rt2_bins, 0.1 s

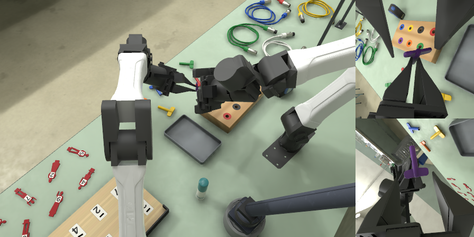R 314 -129 166, 81 23 -54, -58 40 -71, 60. L 340 -135 141, -40 -75 -53, -30 66 -69, 9. Camera -42 302 777, 42 -41 -81, -67 -74 3

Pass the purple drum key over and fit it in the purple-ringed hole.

0 130 128 127 127 128 129 51 128 128 128 128 128 128 255
